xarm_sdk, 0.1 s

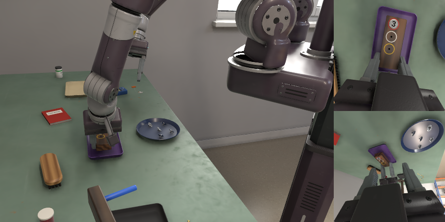R 472 154 176, -18 50 -85, -84 -52 -13, 60. L 408 352 41, 29 -28 -91, -68 -74 1, 43. Camera -82 858 484, 44 -78 -44, -86 -51 6
right.set_servo_cartesian([471.5, 153.9, 176.1, -171.4, 30.9, -53.6])
right.set_gripper_position(540)
left.set_servo_cartesian([408.0, 352.4, 41.4, 179.2, -23.9, -42.3])
left.set_gripper_position(392)

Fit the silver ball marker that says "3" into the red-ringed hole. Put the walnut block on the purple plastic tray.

right.set_servo_cartesian([471.3, 154.1, 176.1, -171.4, 30.9, -53.6])
left.set_servo_cartesian([408.7, 351.4, 39.2, 179.2, -24.0, -42.3])
left.set_gripper_position(274)
